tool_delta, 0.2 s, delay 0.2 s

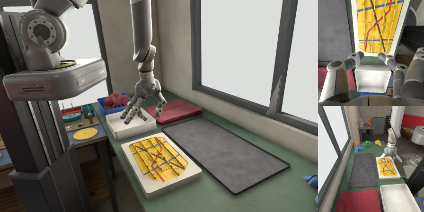R -68 369 843, 0 100 0, -91 0 -42, 39, tips 0 -32 175, 30 123 158, 0 30 178, -30 124 157. Base. Camera 560, -3 36 93, 100 8 0

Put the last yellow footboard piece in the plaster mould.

done
